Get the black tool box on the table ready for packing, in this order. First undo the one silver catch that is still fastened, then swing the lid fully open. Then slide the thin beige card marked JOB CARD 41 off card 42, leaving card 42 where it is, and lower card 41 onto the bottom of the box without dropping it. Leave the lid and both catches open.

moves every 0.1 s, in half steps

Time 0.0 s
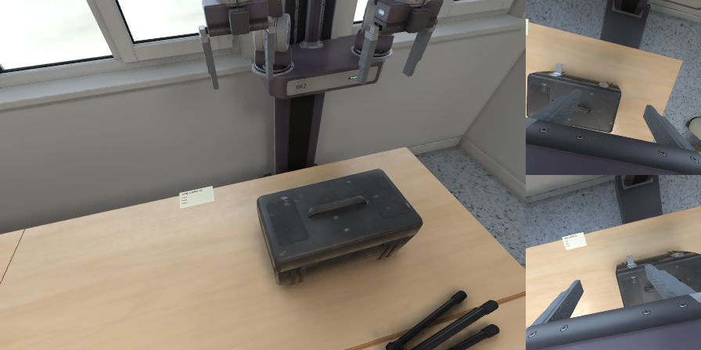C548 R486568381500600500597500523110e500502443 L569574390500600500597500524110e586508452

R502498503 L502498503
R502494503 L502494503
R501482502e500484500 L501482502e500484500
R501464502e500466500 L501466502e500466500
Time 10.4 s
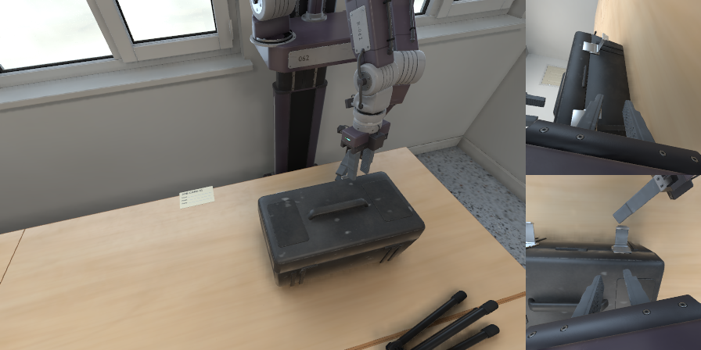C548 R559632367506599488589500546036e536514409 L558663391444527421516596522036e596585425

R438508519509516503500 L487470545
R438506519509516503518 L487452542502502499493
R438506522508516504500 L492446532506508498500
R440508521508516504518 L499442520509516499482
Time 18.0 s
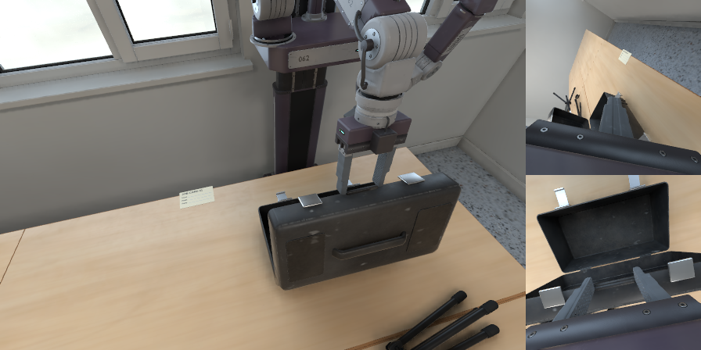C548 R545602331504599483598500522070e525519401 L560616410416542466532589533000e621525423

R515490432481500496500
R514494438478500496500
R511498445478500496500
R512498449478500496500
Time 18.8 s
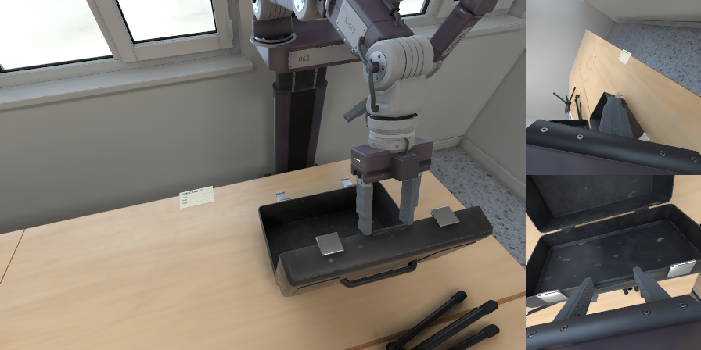C548 R551602307510589456598500522070e526531397 L560616410416542466532589533000e621525423

R505498482489500498500
R502498489492500498500
R501496494492500498500
R501494497
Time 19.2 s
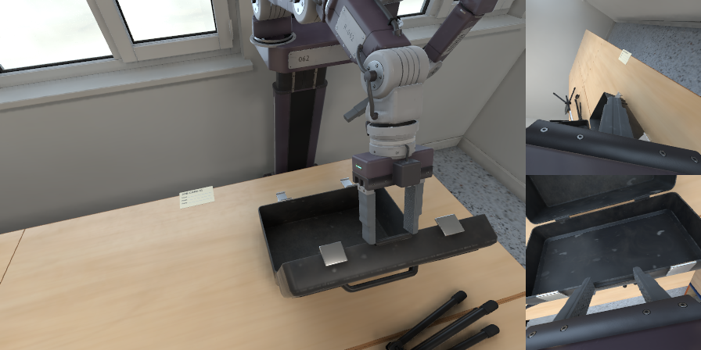C548 R552603303511587451598500522070e526531397 L560616410416542466532589533000e621525423

R500494500
hold
hold
R500496500497500499510
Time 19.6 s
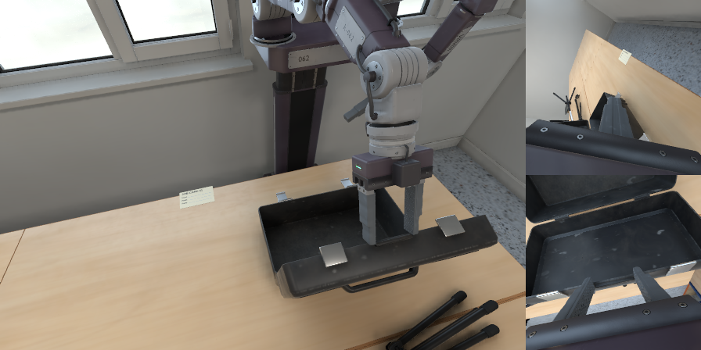C548 R552603303511586451598500522070e526532397 L560616410416542466532589533000e621525423

R499496503497500499508
R499496503500500500500
hold
R498496508500500500507
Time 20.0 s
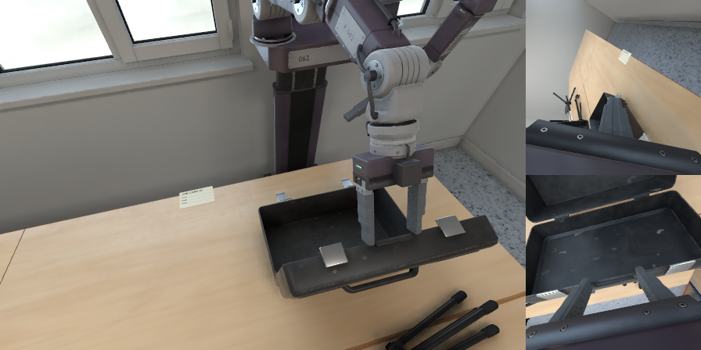C548 R552602303511586450598500522078e526532397 L560616410416542466532589533000e621525423

R497486517
R493472529
R491458540
R479466545503500501494
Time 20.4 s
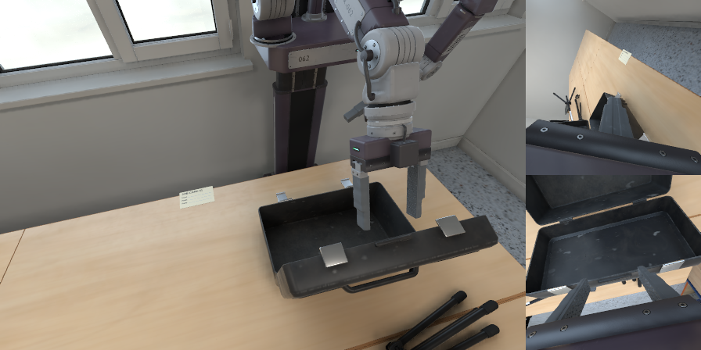C548 R550596309511586450598500522085e525520401 L560616410416542466532589533000e621525423

R463490542506500501500
R441512544508498502483
R420524556511498505500
R407528566513498506489
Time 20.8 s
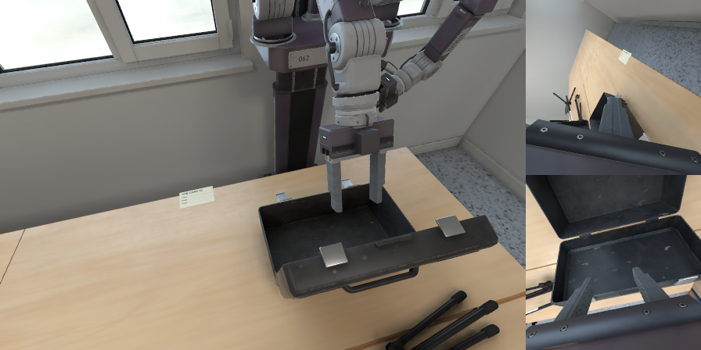C548 R537599319510589455597501523057e519509405 L560616410416542466532589533000e621525423

R403526571513498506500
R403526571513500506489
R404528569515500504500
R406528568515498504489
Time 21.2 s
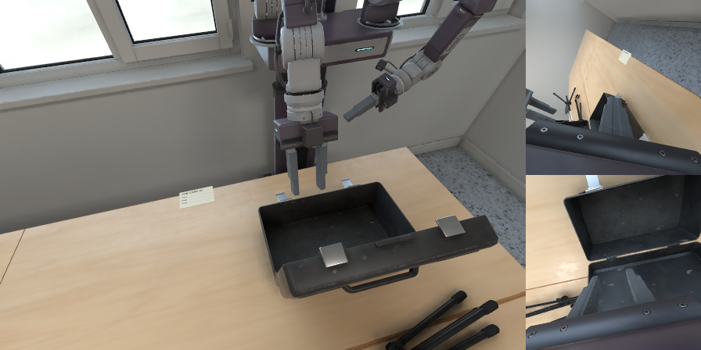C548 R517605334508593464597501524035e510502408 L560616410416542466532589533000e621525423

R406528568513498506500
R404528569513498506489
R404526569513498506500
R404526569513500506489
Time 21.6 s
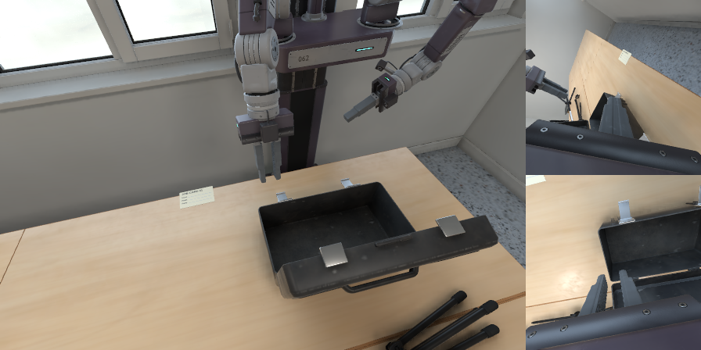C548 R497611348505596472597502525013e500499411 L559616410416542466532589533000e621525423

R404528569513500506500
R404528569513498506487
R404528569513498506500
R404528569513498506500
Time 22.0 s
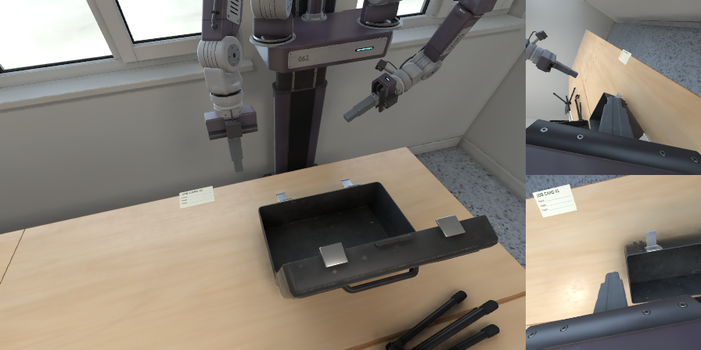C548 R476617362503598481596503527000e489500413 L559616410416542466532589533000e621525423

R405528570515500504500
R403526571513500506500
R402526570513498506500
R416524561513498506500
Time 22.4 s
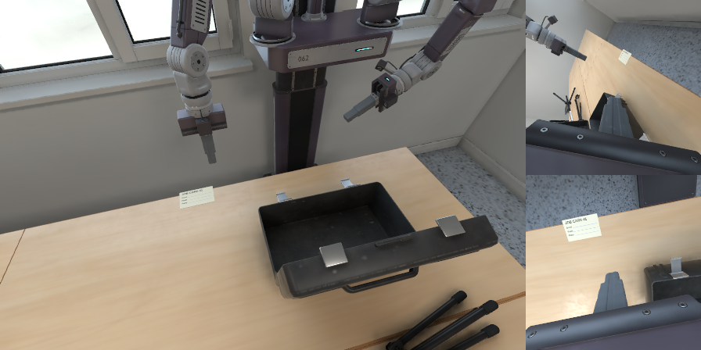C548 R456623376500599490596502528000e477503415 L559616410416542466532589533000e621525423

R436518545511500505500
R461510528506500506500
R483502514
hold
